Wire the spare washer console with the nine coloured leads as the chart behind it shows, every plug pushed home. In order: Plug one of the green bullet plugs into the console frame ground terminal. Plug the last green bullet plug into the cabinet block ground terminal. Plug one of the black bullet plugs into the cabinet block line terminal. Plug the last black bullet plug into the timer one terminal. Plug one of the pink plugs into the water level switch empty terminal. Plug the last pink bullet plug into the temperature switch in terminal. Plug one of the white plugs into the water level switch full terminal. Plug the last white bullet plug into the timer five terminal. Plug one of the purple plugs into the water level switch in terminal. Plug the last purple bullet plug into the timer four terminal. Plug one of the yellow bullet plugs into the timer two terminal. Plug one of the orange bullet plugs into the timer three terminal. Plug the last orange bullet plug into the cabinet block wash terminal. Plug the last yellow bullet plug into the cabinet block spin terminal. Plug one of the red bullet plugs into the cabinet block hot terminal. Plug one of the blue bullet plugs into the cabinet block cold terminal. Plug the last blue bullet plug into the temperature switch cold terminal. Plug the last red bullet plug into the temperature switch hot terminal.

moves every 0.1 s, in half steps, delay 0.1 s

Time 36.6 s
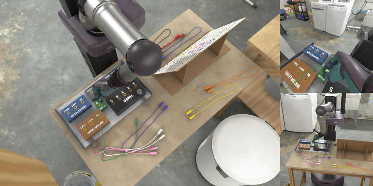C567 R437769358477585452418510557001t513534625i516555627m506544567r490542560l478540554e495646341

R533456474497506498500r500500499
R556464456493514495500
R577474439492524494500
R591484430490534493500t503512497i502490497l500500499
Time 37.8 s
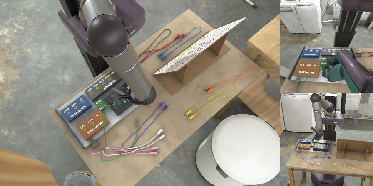C567 R455750344454582465459516590000t513536625i517556627m506545563r489543556l478542551e473621343

R435496547511544505500t502509497i501491497l501499500
R436512545514544505500m500500501r500499501l501499501
R441530542515544503500t503510497m500500502r500499502
R451552534515544503500
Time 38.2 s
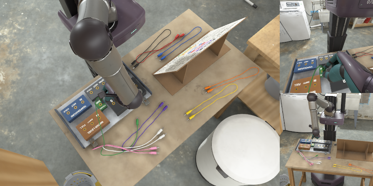C567 R444750353445582483483509598000t513535625i516556627m506545563r490542557l478541552e463621340

R463570525516542502500e431588449
R477580515513532502500e430598450
R487580508510522500500e447594460
R494568505e475574473
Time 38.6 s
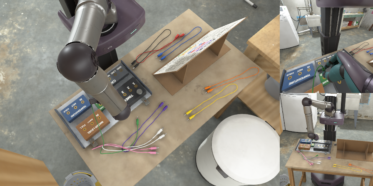C567 R438762357442582503505500600000t513535625i516556627m506545565r490542558l478541552e453634332

R498552503
R499530502
hold
hold
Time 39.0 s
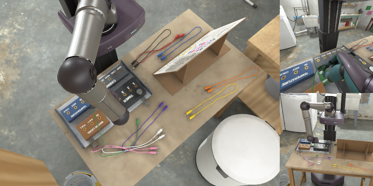C567 R437770357443582506509499600000t513535625i516556627m506545565r490542558l478541552e450645328

hold
hold
R502508501499500502500
R503516500498500503500m500499501r500500501l501499501
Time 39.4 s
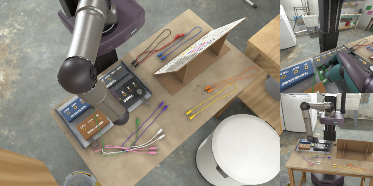C567 R437770357443582506508499600000t513535625i516556627m506545565r490542558l478541552e450645328

R503518500
R501514498
R500508500
R499506502
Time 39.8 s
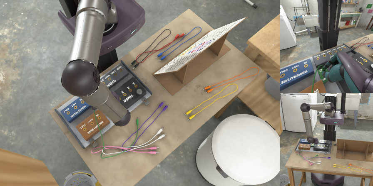C567 R438773357442581505508500600000t513535625i516556627m506544566r490542559l479540553e451647327

hold
Rm500500501
hold
Rt502510498
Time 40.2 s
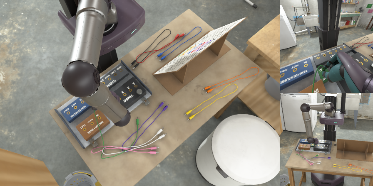C567 R438774357442581505508500600000t514535625i516556627m506544566r490542559l479540553e451648327

hold
hold
hold
Rt501504499i501493498
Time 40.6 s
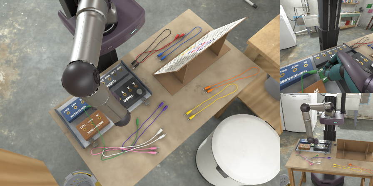C567 R438774357442581505508500600000t515540624i517551625m506544567r490542559l479540553e451648327

Rt501505498i501491497m500501499r500500499l500501500
Rt501506498i501490497m500501498r500501498l500501499
Rt501509497i501490496m500501497
Rt502510497i502489496r500501498l500501498
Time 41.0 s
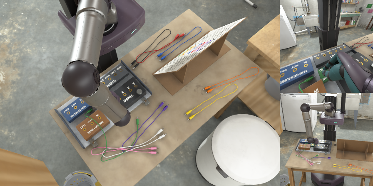C567 R438774357442581505508500600000t515539624i517549625m506545565r490543558l478541553e451648327

Rt501507499i501497499
Rt501504499i500501500m500499502r500499502l501499501
Rt501503499i500502500m500499505r500498504l501498504
Ri500502501m500499507r500498506l501498505
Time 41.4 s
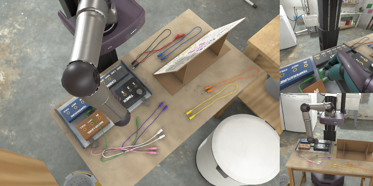C567 R438774357442581505508500600000t514538625i517549625m506544565r490542558l478541552e451648327

Rm500500506r500499505l500499505
Rt500504499i500501500
Rt500506498i500497498m500500501r500500501l500500501
Rm500500498r500500498l501500499
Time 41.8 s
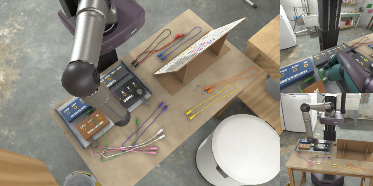C567 R438774357442581505508500600000t514538624i517550625m506544572r490541564l478539558e451648327

Rt501504499i500500499m500500499r500500499
hold
Rr500500501
Rt501504499i500501500m500500501l500500501
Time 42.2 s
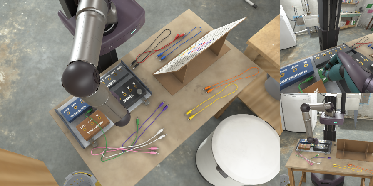C567 R438774357442581505508500600000t514538625i517549625m506544570r490541563l479539557e451648327

hold
hold
hold
Ri500502500
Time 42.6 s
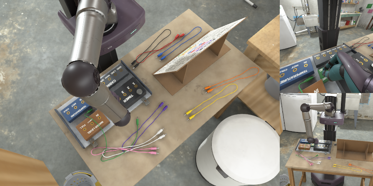C567 R438774357442581505508500600000t514538625i517549625m506544571r490541563l479539558e451648327

hold
hold
hold
hold
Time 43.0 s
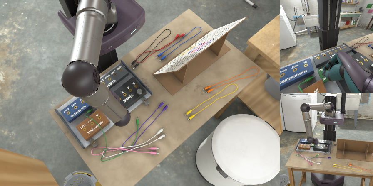C567 R438774357442581505508500600000t514538625i518549625m506544571r490541563l479539558e451648327

Rt500503498
hold
Rt500504499i500501500
Rt501505499i501500500m500500499r500500499l500500499
R503494502t501504499i500501500
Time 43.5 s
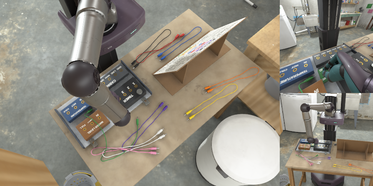C567 R438774357442581505508500600000t514538624i518549625m506544571r490541563l479539558e451648327

R509482501t501498499i500508501m500500501r500500501l500500501
R514462500t500491500i498516502m500500503r500500502
R520440499t500489500i498521502m500500504
R520420499i498514500m500500502r500500502l500500502
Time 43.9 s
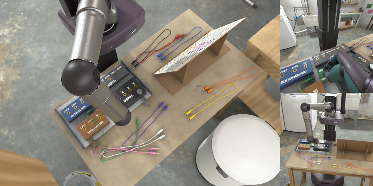C567 R439771357442581505509500600000t514535624i518554626m506544572r490541564l478539558e451646328

R516400502t501496500i499505499
R509392501
R503396502t500501500i499499499
R500412503t500501500l501500500
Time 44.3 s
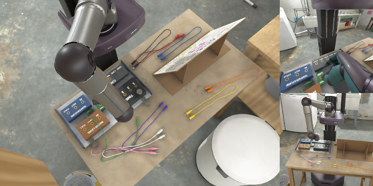C567 R442756357442581505508500600013t515527624i516567626m506544574r490541566l478539560e451632333

R499432502
R499454502
hold
Rt500501500
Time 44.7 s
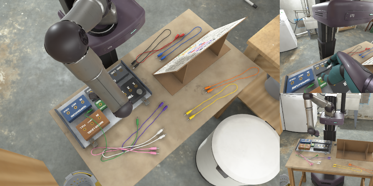C567 R442744356442581505508500600012t515528624i515566625m506544574r490541566l479539560e449621339

hold
R499498502
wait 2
R503502492500498497500
R508506479499494494500
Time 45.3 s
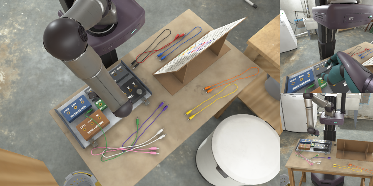C567 R442742356442581505508500600011t515529624i515566625m506544574r490541566l479539560e448620340

R515510462498486489500
R523514447497480483500
R527514441501474478500
R527516438503468475500
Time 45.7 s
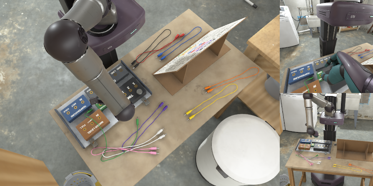C567 R445744349447585500500500600011t515529624i515566625m506544574r490541566l479539560e448621339

R527514441504466473500
R527512445504464473500
R527510451506462475500
R527510455507462476500
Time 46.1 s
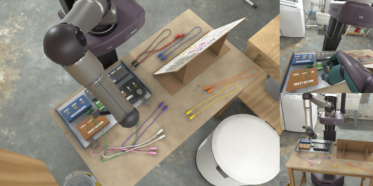C567 R451747339461592493481499598011t515529624i515566625m506544574r490541566l479539560e447622338

R527510458507462476500
R525508461509462477500
R524508463509462477500
R524508466509462477500
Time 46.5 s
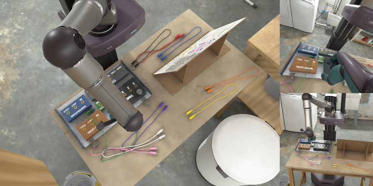C567 R456749332476597491459498591011t515529624i515566625m506544574r490541566l479539560e446624337

R523508467511462478500
R521508473509462480500
R517514480506470485500
R512520486504482491500
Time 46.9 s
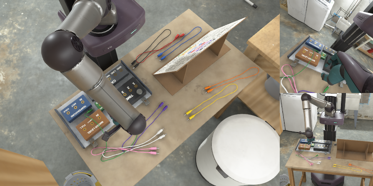C567 R460751326490599494440499580011t515529624i515566625m506544574r490541566l479539560e445626336

R506518495
hold
R500502500
hold
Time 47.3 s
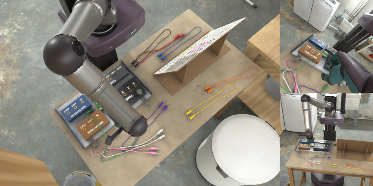C567 R462753325493600495436500577011t515529624i515566625m506544574r490541566l479539560e445629334

hold
R486500500499494502500
R471502499498486503500
R452504498497472508500
R441504497496462509500
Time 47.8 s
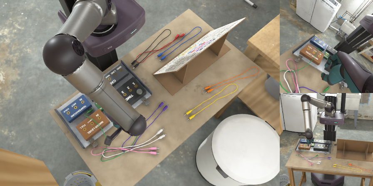C567 R459754324493600494432500574011t515529624i515566625m506544574r490541566l479539560e445629334

R435504495496454512500
R434504493497452510500
R437506492497452510500
R441506493499452509500
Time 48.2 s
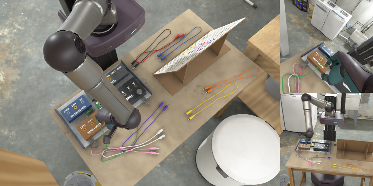C567 R448755323489599489416496554011t515529624i515566625m506544574r490541566l479539560e446627335

R445506495500452510500
R449504496501450508500
R455504498503450507500
R460504498504450505500
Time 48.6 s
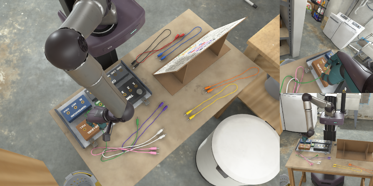C567 R439756321488598486404492528011t515529624i515566625m506544574r490541566l479539560e448625336

R464504502505452503500
R469504502507452505500
R472504505508452503500
R477506508508452503500
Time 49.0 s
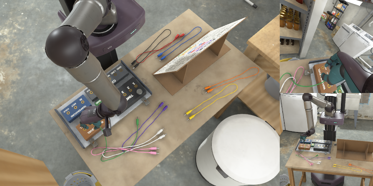C567 R433757321489598486401489499011t515529624i515566625m506544574r490541566l479539560e448624337

R482506512509452501500
R486508517510452500500
R491508520510452500500
R494508525510452497500
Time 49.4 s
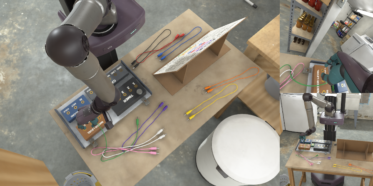C567 R430758323492599489405489471011t515529624i515566625m506544574r490541566l479539560e449623337

R499508529511452495500e478500499
R503508534512452494500e473500500
R505508538513452495500e470502501
R509508539513454495500e470502501
